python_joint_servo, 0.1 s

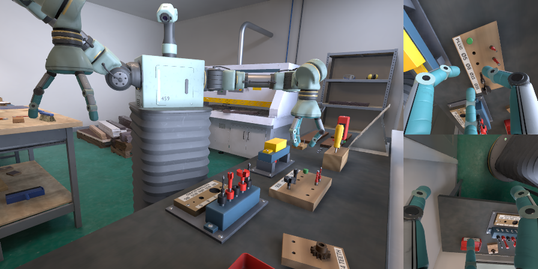R joints -18 133 15 118 -77 78 101, 381 -355 273, 0 0 -100, 0 100 0, 142, tips 0 -82 147, 71 41 147, -71 41 147. L joints 90 60 -86 104 -127 115 39, 474 350 160, 1 0 -100, 83 55 0, 45, tips 0 31 147, 26 -15 146, -27 -16 146. Torso joints 399. Base. Camera 994 -314 345, -87 44 -22, 44 90 3
right.servo_j([-0.307, 2.322, 0.259, 2.063, -1.347, 1.355, 1.766])
right.gripper.move(0.142)
right.move_thumb(0.000, -0.082, 0.147)
right.move_index(0.071, 0.041, 0.147)
right.move_middle(-0.071, 0.041, 0.147)
left.servo_j([1.577, 1.055, -1.500, 1.816, -2.218, 2.002, 0.681])
left.gripper.move(0.045)
left.move_thumb(0.000, 0.031, 0.147)
left.move_index(0.026, -0.015, 0.146)
left.move_middle(-0.027, -0.016, 0.146)
torso.move(0.399)
base.move(0.000, 0.000, 0.000)

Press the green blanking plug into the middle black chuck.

right.servo_j([-0.308, 2.323, 0.259, 2.062, -1.347, 1.355, 1.766])
left.servo_j([1.493, 1.144, -1.509, 1.793, -2.221, 1.898, 0.623])
left.gripper.move(0.046)
left.move_middle(-0.026, -0.015, 0.146)
